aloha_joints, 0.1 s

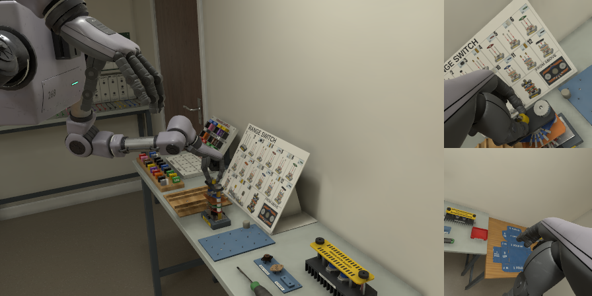R joints 33 99 135 -87 81 -135, 325 -310 599, 0 0 -100, 100 0 0, 96, tips 15 -12 123, 26 105 124, 5 106 125, -16 106 122, -40 102 103. L joints -19 16 114 -9 -65 40, 376 390 160, 1 2 -100, -87 -49 -1, 3, tips 14 -33 124, 21 -58 125, 5 -44 67, -12 -42 59, -27 -39 54. Torso joints 768. Base. Camera 550 -956 752, -10 94 -33, 100 9 -4
[-0.326, 0.281, 1.993, -0.152, -1.132, 0.706, 0.03, 0.014, -0.033, 0.124, 0.021, -0.058, 0.125, 0.005, -0.044, 0.067, -0.012, -0.042, 0.059, -0.027, -0.039, 0.054, 0.571, 1.724, 2.350, -1.514, 1.410, -2.361, 1.00, 0.015, -0.012, 0.123, 0.026, 0.105, 0.124, 0.005, 0.106, 0.125, -0.016, 0.106, 0.122, -0.040, 0.102, 0.103, 0.768, 0.000, 0.000, 0.000]

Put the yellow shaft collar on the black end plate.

[-0.326, 0.273, 1.971, -0.160, -1.108, 0.707, 0.00, 0.016, -0.040, 0.123, 0.020, -0.052, 0.123, 0.005, -0.044, 0.067, -0.011, -0.041, 0.060, -0.027, -0.038, 0.054, 0.571, 1.724, 2.350, -1.514, 1.410, -2.361, 1.00, 0.015, -0.012, 0.123, 0.026, 0.105, 0.124, 0.005, 0.106, 0.125, -0.016, 0.106, 0.122, -0.040, 0.102, 0.103, 0.768, 0.000, 0.000, 0.000]
